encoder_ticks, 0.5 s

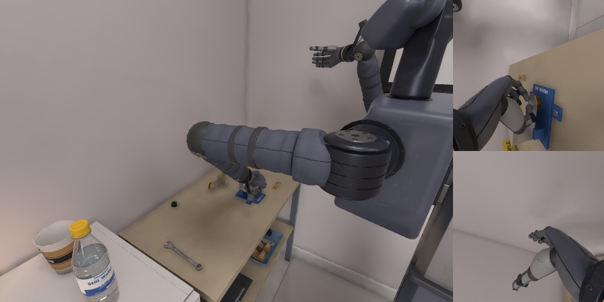R joints 55 61 3 129 37 -95 138, 495 -405 612, 95 30 6, 31 -91 -26, 96, tips 15 -12 123, 21 106 124, 4 106 125, -13 107 122, -28 104 102. L joints 89 16 -132 89 14 6 25, 515 -50 30, 48 -26 -84, 42 91 -4, 2, tips 18 -34 106, 19 -58 109, 6 -45 65, -10 -42 58, -22 -42 52. Torso joints 704. Base. Camera -45 624 603, 68 -62 -39, -67 -74 -1
2668,2743,2084,3514,2472,967,3623,96,15,-12,123,21,106,124,4,106,125,-13,107,122,-28,104,102,3060,2235,550,3060,2213,2111,2332,2,18,-34,106,19,-58,109,6,-45,65,-10,-42,58,-22,-42,52,704,0,0,2048

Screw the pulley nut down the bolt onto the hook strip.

2669,2743,2084,3514,2473,966,3623,96,15,-12,123,21,106,124,4,106,125,-13,107,122,-28,104,102,3058,2233,550,3057,2212,2110,2332,9,18,-29,106,18,-62,108,6,-45,65,-10,-42,58,-21,-42,52,704,0,0,2048
